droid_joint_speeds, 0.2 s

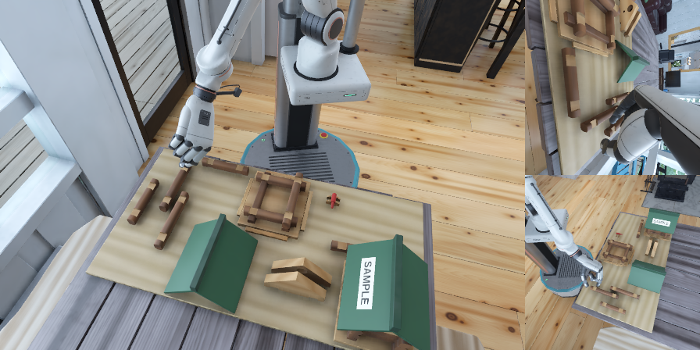R joints 53 19 119 -95 -10 27, 438 -491 100, -9 -62 -78, 97 11 -21, 23, tips 21 35 176, 22 98 178, 9 62 105, -14 57 94, -30 56 84. Torso joints 473. Base. Camera 1177 -322 872, -63 7 -77, 10 99 0

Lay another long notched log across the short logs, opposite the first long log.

[0.24, 0.10, -0.15, 0.01, -0.78, -0.11, 0.83, 0.000, 0.000, 0.000, 0.000, 0.000, 0.000, 0.000, 0.000, 0.000, 0.000, 0.000, 0.000, 0.000, 0.000, 0.000, 0.000, 0.000, 0.000, 0.00]
